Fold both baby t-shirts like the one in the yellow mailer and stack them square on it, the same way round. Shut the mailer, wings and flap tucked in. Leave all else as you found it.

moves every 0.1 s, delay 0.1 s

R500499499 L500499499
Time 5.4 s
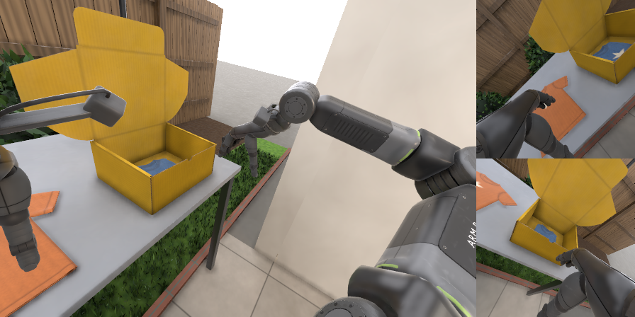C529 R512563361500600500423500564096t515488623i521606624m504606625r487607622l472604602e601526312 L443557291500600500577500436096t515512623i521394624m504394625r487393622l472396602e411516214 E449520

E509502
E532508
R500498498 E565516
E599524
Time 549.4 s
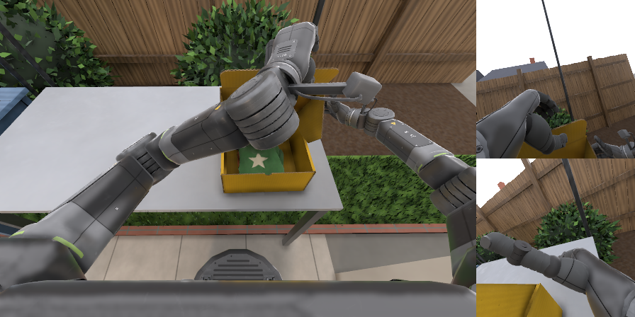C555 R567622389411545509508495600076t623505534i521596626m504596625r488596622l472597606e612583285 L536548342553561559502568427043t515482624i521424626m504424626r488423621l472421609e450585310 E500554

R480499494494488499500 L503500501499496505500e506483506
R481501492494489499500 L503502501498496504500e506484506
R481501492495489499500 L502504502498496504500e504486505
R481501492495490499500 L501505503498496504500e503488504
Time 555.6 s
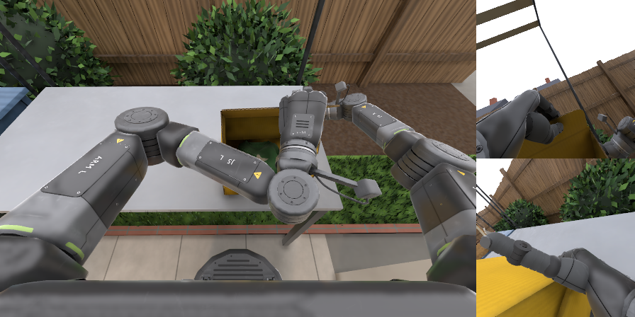C555 R545625380418544463467516593076t623505534i521596626m504596625r488596622l472597606e596580301 L539566331532547582501587450000t515462624i521450626m504450625r488452622l472451609e453571315 E500554

L499508492509500500500e501514495
L498508494508500499500e500513495
L498508495507500499500e500513495
L499509495507499500500e500513495
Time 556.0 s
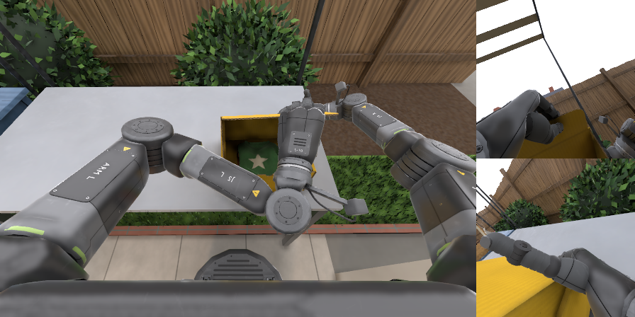C555 R545625380418544463467516593076t623505534i521596626m504596625r488596622l472597606e596580301 L539570328532536587501592461000t516462624i521449626m504450625r488452622l472451609e453577313 E500554

L499508495507499500500t502470485m501506497r501507496l500501500e500513495
L499508495507500499500e499512495
L499509496507500499500e498513495
L499509496507500500500e498512494
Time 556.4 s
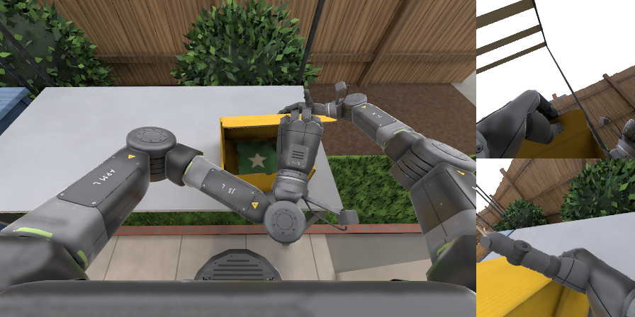C555 R545625380418544463467516593076t623505534i521596626m504596625r488596622l472597606e596580301 L539573327532528591501596470000t515462624i521449626m504450625r487452622l472451610e453582311 E500554

L499509497506500500500e498513494
L498508497506500499500e497512494
L498508498505500499500e498512494
Ri501501499 L498505500
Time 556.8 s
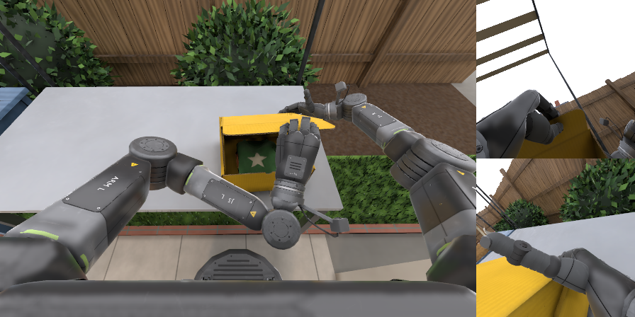C555 R545625380418544463467516593076t623505534i521597626m504597625r488596622l472597606e596580301 L539576325532520593500598479000t515462624i521449626m504450625r487452622l472451610e452587309 E500554

Ri501503499m499498501 L499503501502500500500
Ri501504498m499497500
Ri500500499m499495501r499499500
Ri500497500m500494500
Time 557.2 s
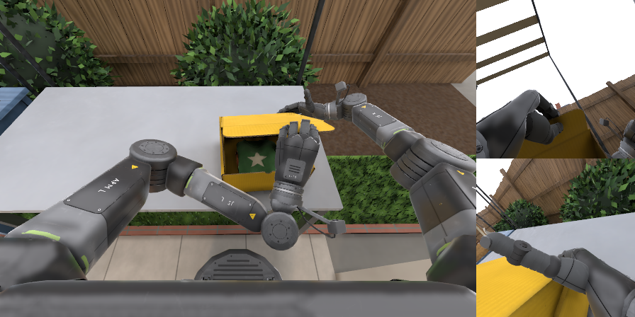C555 R545625380418544463467516593078t623505534i522600624m504597625r488597622l472597606e596580301 L539577325532518593500598481000t515462624i521449626m504450625r487452621l472451610e452588308 E500554

Rm501493500 Lr503508496
Ri500498501m501493499r500498500 L499500502501499499500e501505497
Rm501493499 L499501502503498499500e501508495
Rm501493499r501498500 L499501501505497500500t501471486r501506497l501502499e501509494
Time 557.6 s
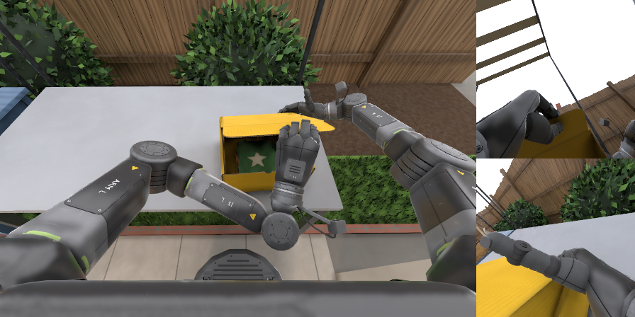C555 R545625380418544463467516593076t623505534i521597625m504596625r487596622l472597606e596580301 L539577325531517593500598482000t516462624i521449626m504450625r489452622l472451610e452589308 E500554

Rr501499500 L499502501505497500500
Rm501494500 L499502502505497500500e502510494
Rm500494501r501500500 L499502502506496500500
Rm499495502r501501500 L499503502507496500500e502511493
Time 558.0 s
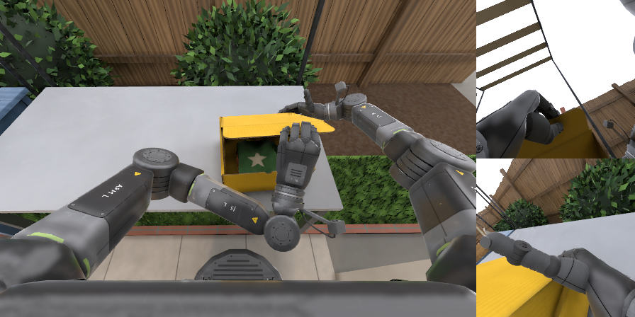C555 R545625380418544463467516593076t623505534i522597625m505596625r488596621l472597606e596580301 L540578324528511595500599488000t516462624i521449626m504450625r488452622l471450609e452592306 E500554

Ri499499501r500501500 L499503502507496499500
Ri499498501r499500500 L498504501507495500500e503511492
Ri498496501m499493500 L498505502507495500500m500505497l503503499e503511491
L498506502507495500500e502511491
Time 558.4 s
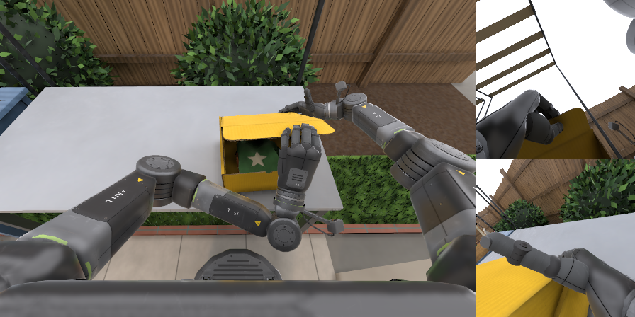C555 R545625380418544464467516593076t623505534i521597626m504597626r488597621l472597606e596580301 L540578324524503597500600497000t516462624i521449626m504450625r488452622l471450610e453596303 E500554

Rm500494499 L498506502508496500500e502509493
Ri501498500m501495499 L498507502507497500500e502509493
Ri502500500m502496499 L498508501507497500500e501509492
Ri503501499m502495499 L498510501507497499500t500472487r501508495l504504498e502509491
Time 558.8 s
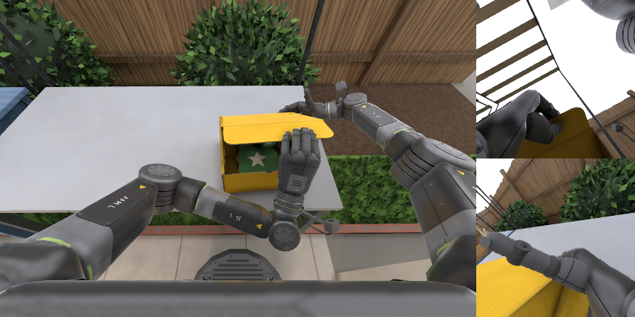C555 R545625380418544464467516593076t623505534i520596626m504596625r487597621l472597606e596580301 L540581324521493598499600507000t516461624i521449626m504450625r488451622l471449610e453600300 E500554

L498511500506497499500e502509491
Rm501493499r500498501l499499501 L497510500505497500500e502510491
Ri500498500m500492500l499498501 L497509501504498500500e501509492
Ri498496501m499491501r500496501l499496502 L497506502503498499500
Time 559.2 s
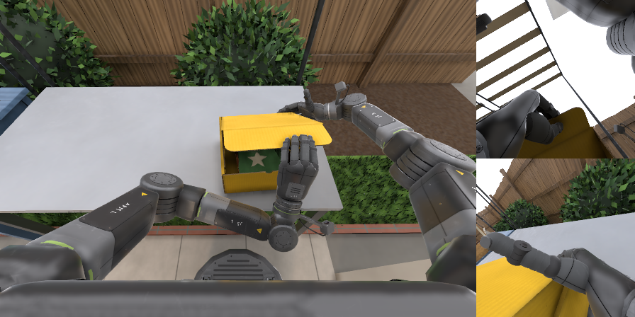C555 R545625380418544463467516593077t623505534i523598625m505597624r487597622l471597606e595580301 L540585322520485597498599515000t516461624i521449626m504449625r488451622l472449610e453604297 E500554

Ri497494502m499490502l499496502
Ri496494502m498491502r500496500
Ri496493502m499491501l499499501
Ri497494501r501498499l498501500
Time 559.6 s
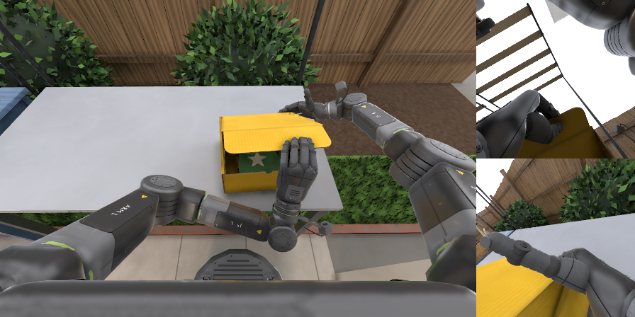C555 R545625381418544464467515593075t623505534i519595626m503595626r487595622l470594607e595580301 L540586322520483597499598517000t516461624i521449626m504449625r488450622l472449610e453605295 E500554

Ri499495500m501492499r501499499l498503499
Ri502501499m502495499r501501499l497505498 L498502505t499473487m501507497l504504498e501504496
Ri505504499m503496499r501502500l499503499 L498504505501498499500e501506494
Ri506503498m503497498r500503501l503501500 L497505506e501507493
Ri506501499m503496499r499501502l504499500 L497505506501498499500e501507493
